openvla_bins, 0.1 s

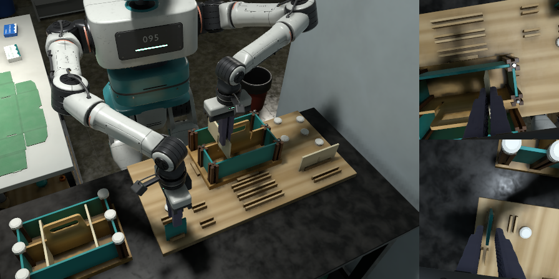R -93 211 991, -3 69 72, -43 -66 62, 22. L 47 2 1136, -3 69 72, -90 29 -31, 5. Base. Camera 986, 2 -69 -72

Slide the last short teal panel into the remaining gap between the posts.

128 129 129 128 128 128 44 128 130 130 128 128 128 0 128 128 128
